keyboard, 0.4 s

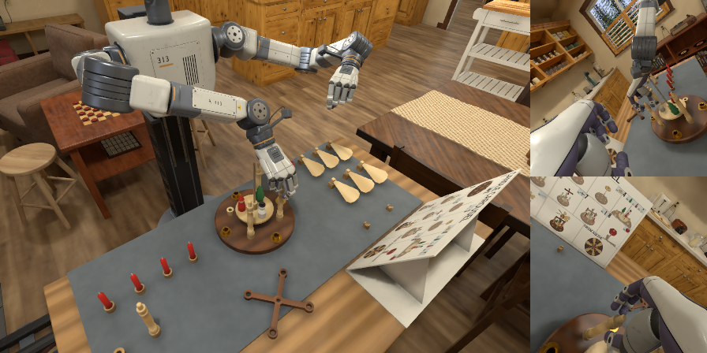R 57 585 587, 4 100 0, 61 -3 -79, 30, tips 15 24 124, 24 69 126, 6 69 125, -10 41 58, -22 41 53. L 206 456 796, -17 91 -37, 37 41 83, 18, tips 17 -24 107, 17 -70 108, 7 -44 74, -10 -40 66, -21 -39 59. Base. Camera 746, 1 68 74, 100 -2 0

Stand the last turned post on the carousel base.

R> a3 r22 s2 thumb 0 1 0 index 0 -1 0 middle 1 0 1 ring 0 1 5 little 1 -2 3
